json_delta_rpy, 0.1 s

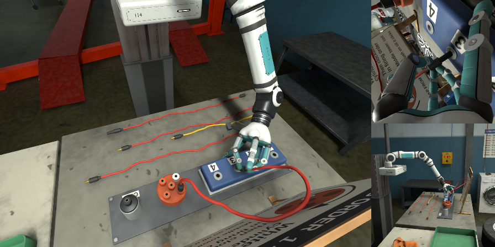R 746 126 115, 59 -62 -51, 58 77 -25, 13, tips 0 -15 146, 105 -42 134, 7 13 145, -7 13 144, -100 -32 140. Base. Camera 930 -163 637, -61 26 -75, 36 93 2

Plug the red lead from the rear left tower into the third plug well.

{"arm": {"position": {"x": -3.2, "y": 0.8, "z": 1.1}, "rotation": {"roll": 1.0, "pitch": 0.3, "yaw": 0.0}, "grip": 0.00, "thumb": {"thumb_x": 0.0, "thumb_y": -2.5, "thumb_z": 2.0}, "middle": {"middle_x": 1.4, "middle_y": 2.1, "middle_z": 1.5}, "ring": {"ring_x": -1.6, "ring_y": 1.5, "ring_z": 1.5}}}
